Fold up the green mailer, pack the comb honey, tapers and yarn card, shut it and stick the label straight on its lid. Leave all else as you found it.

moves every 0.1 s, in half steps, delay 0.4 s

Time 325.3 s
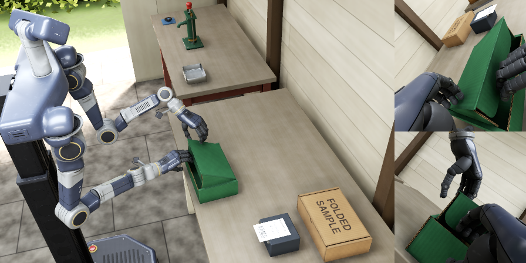C538 R462809582560570539559429539045t515516624i521577625m504576625r487575622l473579609e369777492 L475795603513599492416515552046t515483624i521422625m504423625r488423622l473420609e380777603

hold
Rr500507500 Li501507500
R504492498m499504500
R488482490m499504501r499507500 L491512493505496509500i501508500
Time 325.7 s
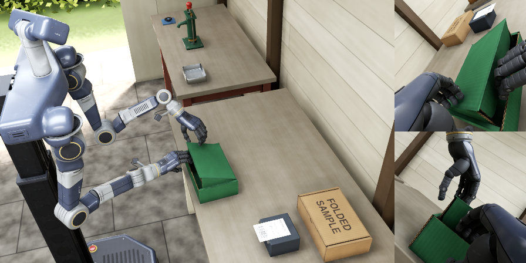C538 R461810581559570539559429539044t515516624i521577625m504575625r487574621l473579609e369777491 L474797603513599492416516551046t515483624i521421625m504423625r488423622l473420609e378777603

R469470478t500502500i500498500m500500501r499501500l500497500 L488516486509492515500
R482460449493500497500t500511500i500490500m500490500r500490500l500494500 L486524486507494513500
R508454422484500495500t500504500i500499500m500498499r500494500l500495500 L486526492i500506499
R524450406479500494500t500510499i500496500m500497499r500494500l500495500 L490528497i500504499
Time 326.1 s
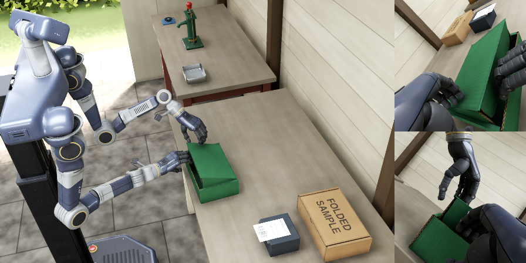C538 R461810581559570539559429539045t515516624i521577625m504577625r488577622l473579609e368777491 L474797602513599492415515551046t515483624i521421626m504423625r488423622l473420609e378777603

R527450406479500494500t500502500i500496500m500495500r500496500l500495500 L494526498i500502499
R525452408481500492500t500502500i500496500m500495500e461484520 L496522499i499500500
R526454410482502493500t499501501i500496500m500495500e476490511 L497518500
R526456413484510495500t500504500m500499500r500499500e481492523 L498512499i499498500
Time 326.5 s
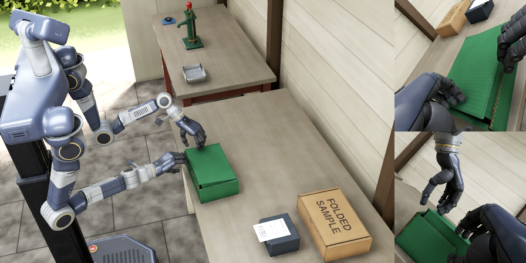C538 R459802569561572533557431544035t515523624i521572625m504573625r487571622l473574609e358774488 L471802601506600496413507548043t515483624i522427625m504423625r488423622l473420609e376777602

R529460413487520494500t500499500i500499500m500499500 L498506499i500497500
R535466418491530495500t500504499i500498500m500498500 Li500495500
R541474423494536495500t500499500i500499500m500499500 Lm500500501
R553484424494534495500 L497494500i500496501
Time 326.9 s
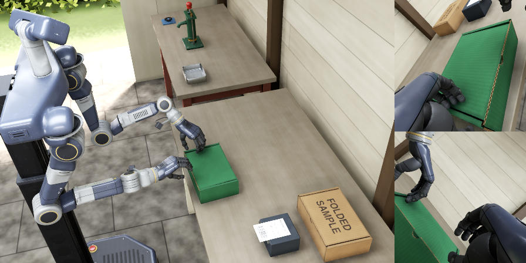C538 R465791548565573522554435553026t515526624i521567625m504567625r487567622l473569609e348770492 L471806600506600496413508548043t515483624i521428625m504423625r488423622l473420609e374778602

R563492428498530496500i500501500 L500482500
R570498425502520497500 L517476501503510502500i501500500
R572500422506508499500 L539476503506522505500i500501500
R574500421509500502500 L550478502505528507500
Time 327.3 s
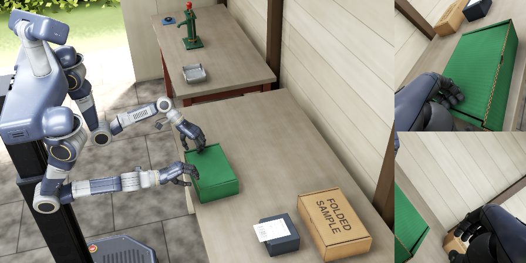C538 R474785530570571502563436544022t515528624i521566625m504566625r487567622l473569609e346769504 L471806600507600496413508548045t515483624i521424625m504423625r488423622l473420609e374778602

R575500422510500503500 L553480501505528507500
R575500422513500503500 L552482503508528506500
R574500421515500504500 L549482506508528506500
R571500421517500504500 L550482504505528507500
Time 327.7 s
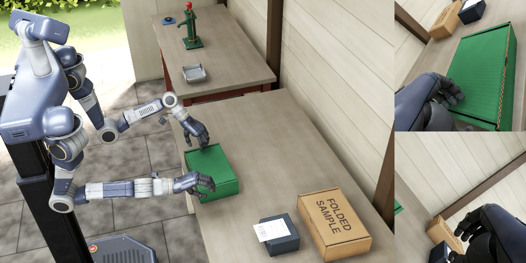C538 R490785514570571495567435536024t515527624i521566625m504566625r487567622l473569609e358774508 L476802601503600498418504557045t515483624i521423626m504423626r488423622l473420609e382776603

R571500421519502505500 L549482503505528507500
R574500421521502506500 L532488502505520504500
R574500424521500506500
R547498448515500504500e558484459 L497498500
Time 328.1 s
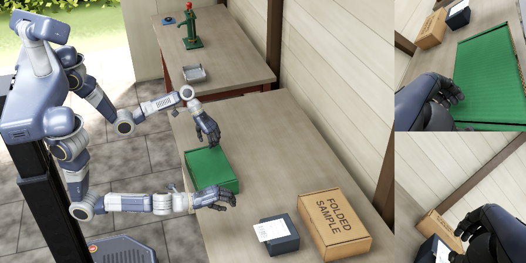C538 R507785497568573503569434529024t515527624i521566625m504566625r487567622l473569609e378779501 L488799602498600503432496574045t515483624i521423626m504423626r488423622l473420609e400768606

R513496480
L496498502
hold
hold
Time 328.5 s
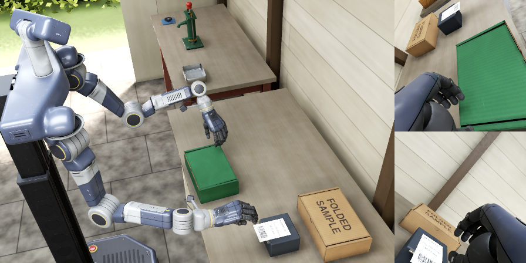C538 R524786480565575515573434518024t515527624i521567625m504566625r487567622l473569609e400776489 L494797602496600506442493581045t515483624i521423626m504423626r488423622l473420609e410760609

hold
R492532507503500487500
R485564509507500475500
R479580507509500469500
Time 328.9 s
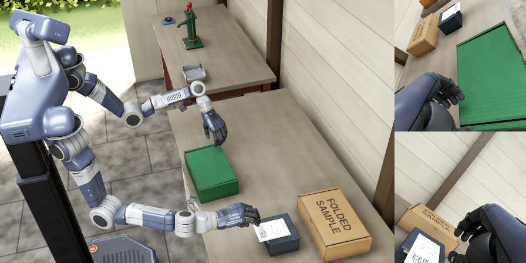C538 R523786480565575515573434518024t515527624i521567625m504566625r487567622l473569609e400776489 L493797603496600506441493581045t515483624i521423626m504423626r488423622l473420609e410760609

R481580505506500467500
R498574509505502471500
R522560510503502480500
R532534511502502488500
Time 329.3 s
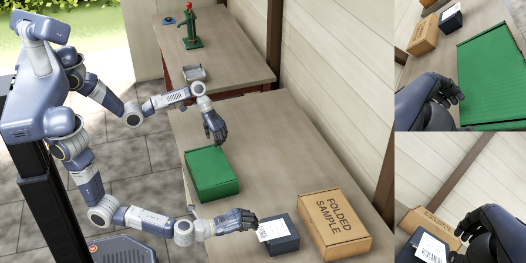C538 R522794481573566518564425516024t515527624i521567625m504566625r487567622l473569609e397777491 L494797603496600506441493581045t515483624i521423626m504423626r488423622l473420609e410760609

R532512511
R531502509
R531500509
R519498505
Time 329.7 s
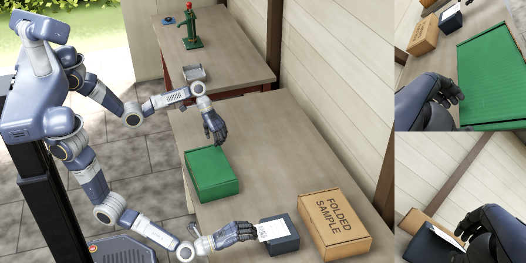C538 R524809483584551520550414512024t515527624i521567625m504566625r487567622l473569609e402776492 L493797603496600506441493581045t515483624i521423626m504423626r488423622l473420609e410760609

R506498502
hold
Rt500501500i500498500m500498500r500497500l500498500
Rt500504500i500496500m500495500r500495500l500495500
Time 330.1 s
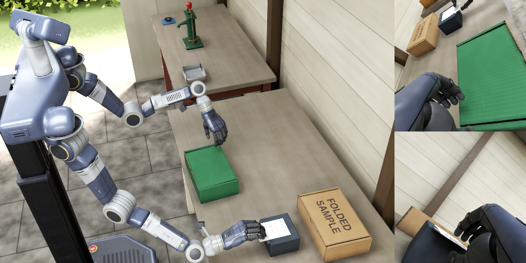C538 R531810485584550520549413512024t515527624i521567625m504566625r487567622l473569609e412772491 L493797603496600506441493581045t515483624i521423626m504423626r488423622l473420609e410760609

Ri500496500r500495500
Rt500504500i500495500m500495500r500495500l500495500
Rt500503500i500495500m500495500r500495500l500495500
Rt500503500i500495500m500495500r500495500l500495500
Rt500503500i500495500m500495500r500495500l500495500
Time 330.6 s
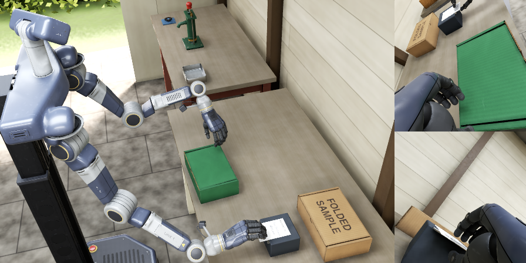C538 R532810485584550519549414512021t515528624i521565625m504564625r487564622l473567609e413772491 L493797603496600506441493581045t515483624i521423626m504423626r488423622l473420609e410760609

Rt500504500i500495500m500499500r500495500l500495500
Ri500495500r500495500l500495500
Rt500504500i500500499r500496500l500495500
Rt500504500i500500499r500499500l500497500
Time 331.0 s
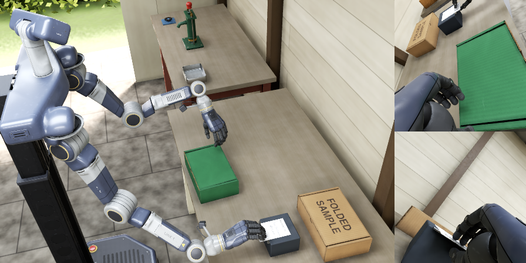C538 R532810485584550519549414512010t515533624i521559625m504558625r487558622l473561609e413772491 L494797603496600506441493581045t515483624i521423626m504423626r488423622l473420609e410760609

hold
Rt500501500i500499500m500499500r501498499
Rt500507498i499495499m500497499r501497499
Rt501514495i499491497m501495498r501496498
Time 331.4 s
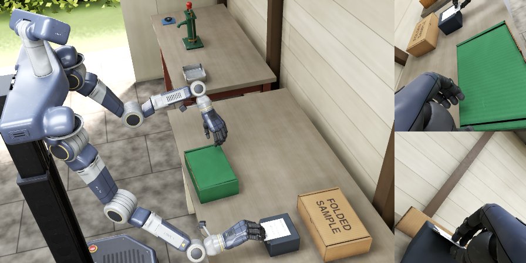C538 R532809485584550519549414512004t516537624i521556626m504557626r487553622l473554609e413772491 L493797603496600506441493581045t515483624i521423626m504423626r488423622l473420609e410760609

Rt502517493i499490496m501495497
Rt502514494m500495497r500496498
Rt501513495i499489496m500494498l500499500
hold
